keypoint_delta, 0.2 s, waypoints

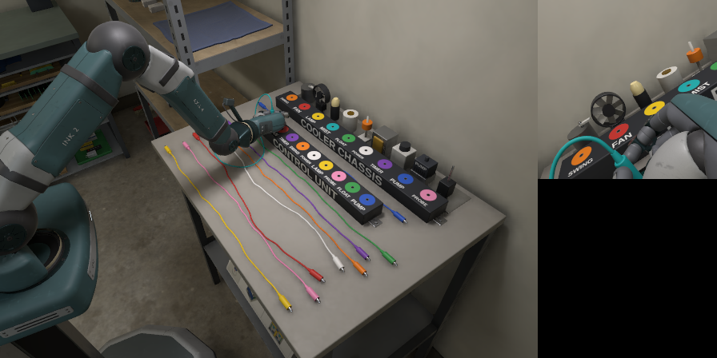R -36 628 942, 4 32 95, 100 3 -5, 1, tips 18 35 105, 19 56 107, 6 45 62. Base. Camera 1537, -5 69 72, 100 8 0

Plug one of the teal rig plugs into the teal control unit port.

R500504497505500500496500500t501517491i504483487m500500500 B500500500
